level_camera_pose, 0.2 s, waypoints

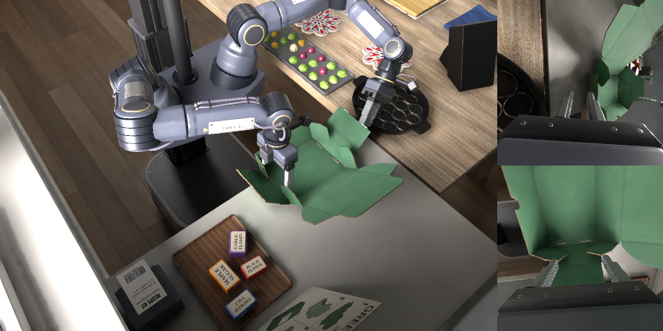R 67 924 633, 4 100 -6, 60 -7 -80, 86. L 348 952 833, -36 72 -60, -66 -65 -38, 26. Base. Camera 1034, -1 82 58, 100 1 0
R517731408504600494560493420086 L587738458464572440434435462026 B500500500

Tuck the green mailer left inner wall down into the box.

R517736409504600495560493420086 L585738456
